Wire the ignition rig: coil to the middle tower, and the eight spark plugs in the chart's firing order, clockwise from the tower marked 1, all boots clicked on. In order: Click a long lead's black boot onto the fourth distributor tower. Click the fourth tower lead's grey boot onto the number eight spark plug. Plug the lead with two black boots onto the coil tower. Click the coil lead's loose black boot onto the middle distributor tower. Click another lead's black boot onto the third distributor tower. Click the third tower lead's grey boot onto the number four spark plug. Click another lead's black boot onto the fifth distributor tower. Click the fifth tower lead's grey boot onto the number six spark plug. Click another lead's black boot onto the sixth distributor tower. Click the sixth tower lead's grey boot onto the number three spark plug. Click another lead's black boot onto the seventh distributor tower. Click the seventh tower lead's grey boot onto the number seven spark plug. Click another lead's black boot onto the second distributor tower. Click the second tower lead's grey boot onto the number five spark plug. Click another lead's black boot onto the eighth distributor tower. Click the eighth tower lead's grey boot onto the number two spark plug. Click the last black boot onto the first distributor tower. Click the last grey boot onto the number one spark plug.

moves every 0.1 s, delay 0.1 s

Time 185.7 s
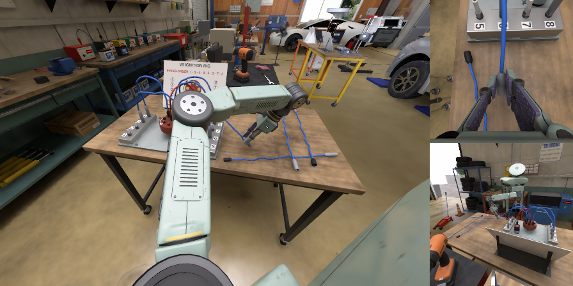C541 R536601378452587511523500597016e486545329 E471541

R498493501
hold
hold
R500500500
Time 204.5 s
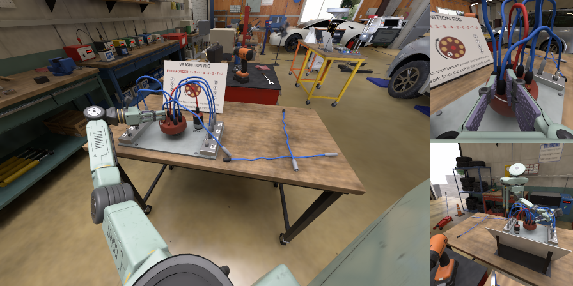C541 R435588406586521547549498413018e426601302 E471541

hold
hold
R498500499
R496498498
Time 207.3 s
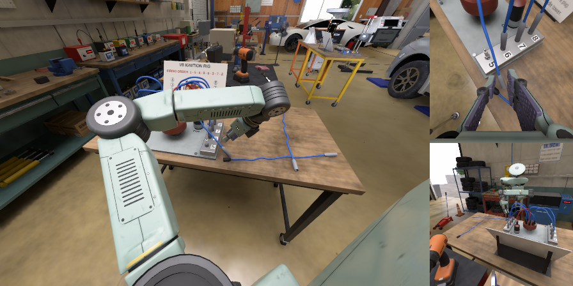C541 R516591365460583539566497575023e453543319 E471541

R512510497498485499500e523496507
R506506499499492499500
R502503500
hold
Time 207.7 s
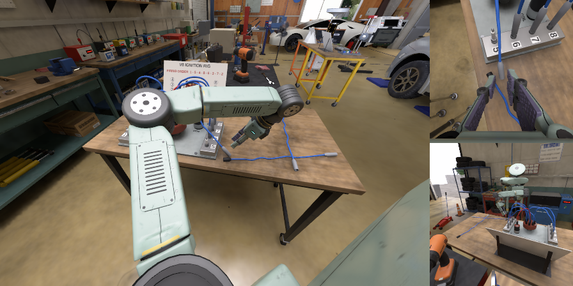C541 R522596364452585524545500589023e465541323 E471541

hold
R500501501500500500510
R496505503500497500500
R491511505500494500500
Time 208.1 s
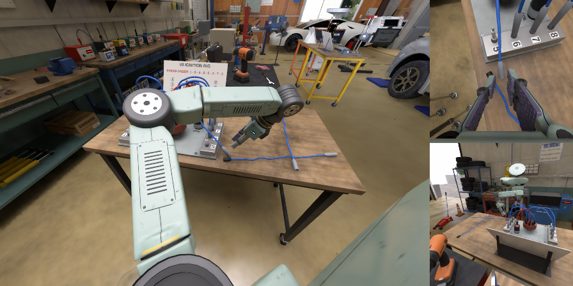C541 R522596364453585524545500590023e465542323 E471541

R486518508500492500500
R482523509500491500500
R484523508500493500500
R488519505
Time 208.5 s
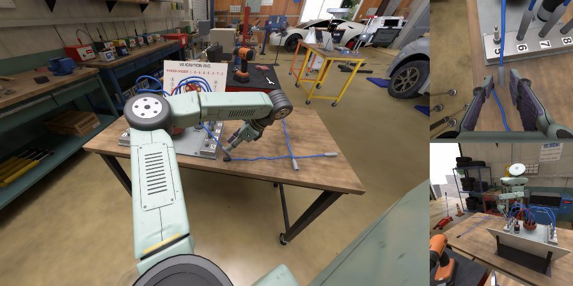C541 R517603367450585518534500594033e463545324 E471541

R493512502500499500500
R497507501
hold
R500500500
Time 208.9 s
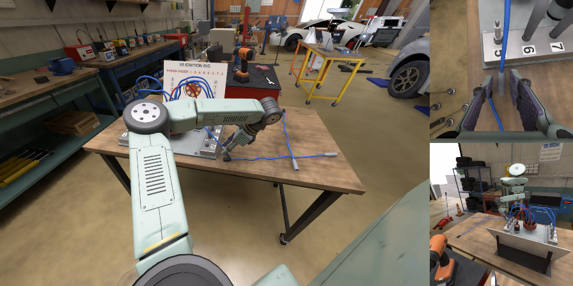C541 R513609369449585516531500595033e461548325 E471541

R500500500
hold
R500500500500500500467
hold
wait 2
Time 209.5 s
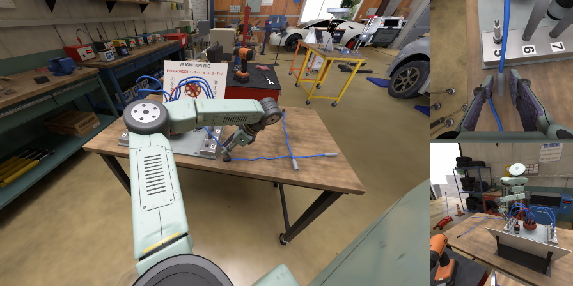C541 R513609369449585517531500595029e461548324 E471541

hold
hold
hold
hold
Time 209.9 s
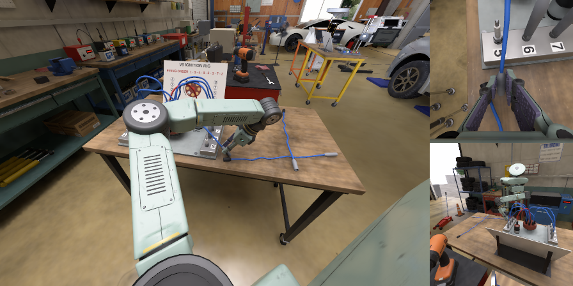C541 R513609369449585517531500595016e461548324 E471541

R500499500
R499495500
R498489501
R496480502
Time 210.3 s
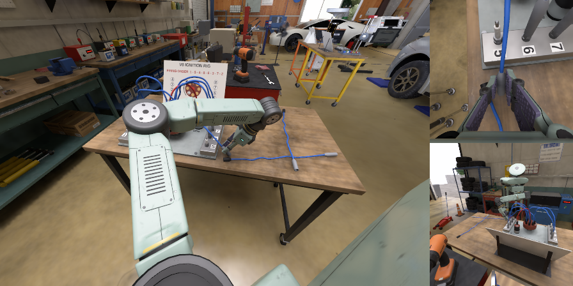C541 R513609369449585517531500595016e460548324 E471541

R495474502
R495478501
R496486501
R498493501
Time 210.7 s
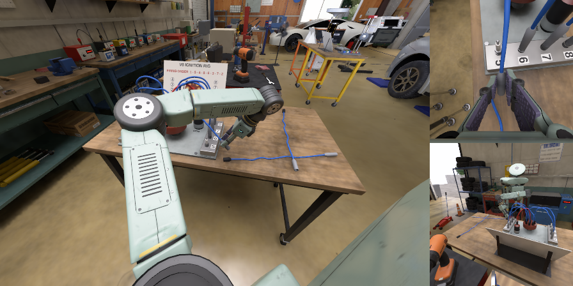C541 R511599369450585517531500595016e459543322 E471541

hold
hold
hold
R500499500500504502500
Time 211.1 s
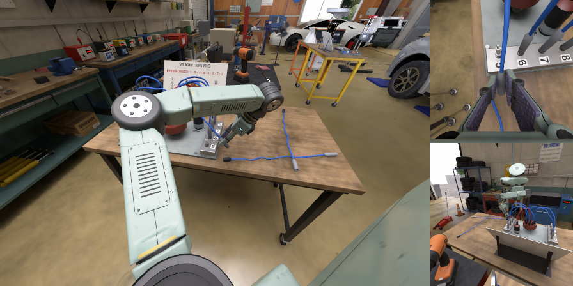C541 R511597370449585517531500595016e459542321 E471541

R500496501501509503500
R499492502503516505500
R498488502504523506500
R496485502506528507500
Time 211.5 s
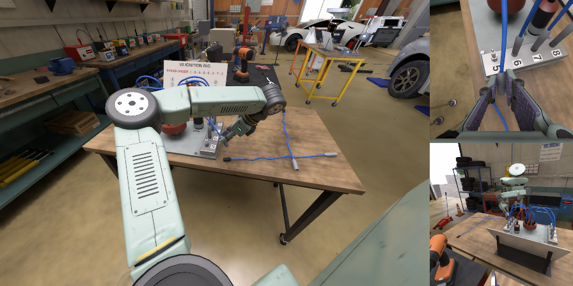C541 R510594370449580532553500585016e457539318 E471541

R495483502508531508500
R493481502509532508500e465500479
R491479502509533507500e455513477
R490480503510532505500e449523473
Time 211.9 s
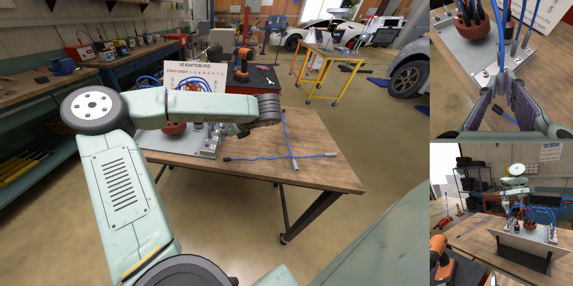C541 R508587371461570560583499555016e447536311 E471541

R489480502511532504500e444531466
R487481501512532502500e443534454
R485482501513533501500
R484485501513532500500
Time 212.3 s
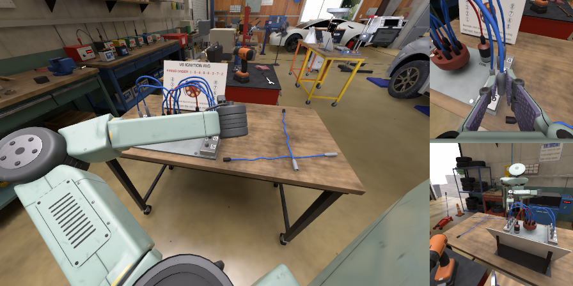C541 R503578371494556583600499509016e424548296 E471541

R484489501513532498500
R483494501512532496500
R482498500512531495500
R484504500511526494500
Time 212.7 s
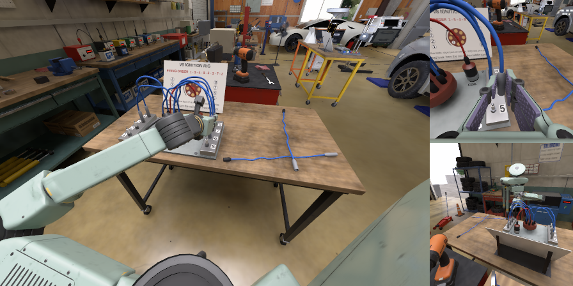C541 R496574371536540585592500461016e406570268 E471541

R485509501509521494500
R488514502506515495500e499527482
R492517502503509496500e501528491
R497516501502505498500e502524496
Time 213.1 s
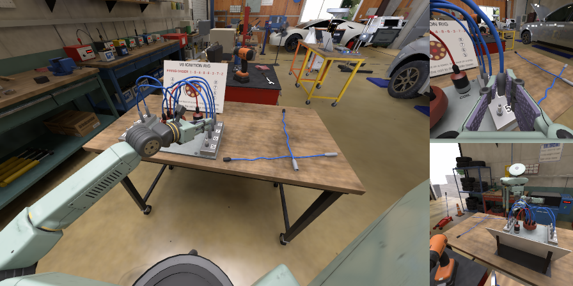C541 R490578371561526575578499437016e403585253 E471541

R499513501e502513499
R500508500e501505500
R500503500499500501500
hold
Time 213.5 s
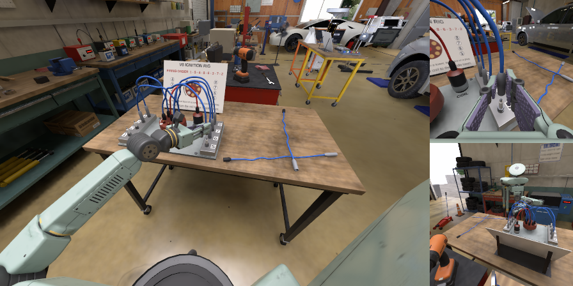C541 R489583372563524573576499435016e404592252 E471541

hold
R500501500
R500504500501500500500
R500506500
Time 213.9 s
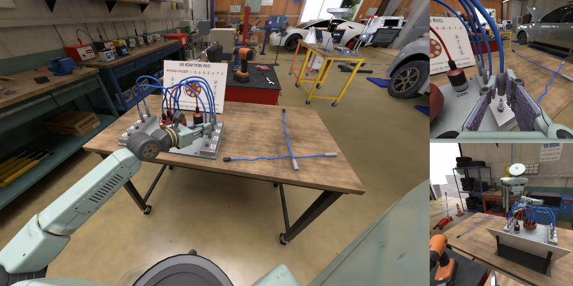C541 R489583372563525573576500435016e404591253 E471541

R500508500501500499500
R500510500
R500510500
R500509501
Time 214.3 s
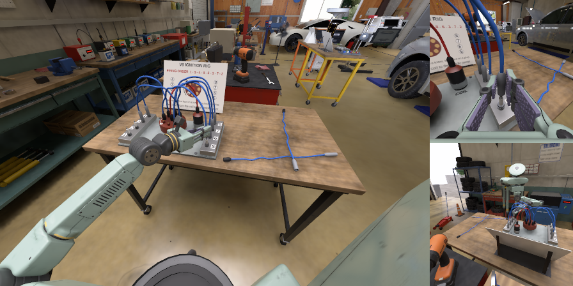C541 R489587372563523574576500435016e404595252 E471541

R500510501499500501500
R500511500
R500512500499500501500
R500512500
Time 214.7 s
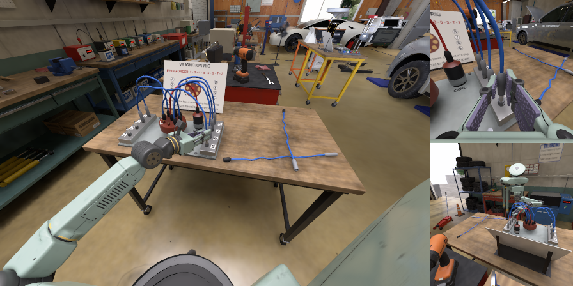C541 R489592372563525573576500435016e405597251 E471541

R501513501
R501514501
R501512501
R501514502498501501500
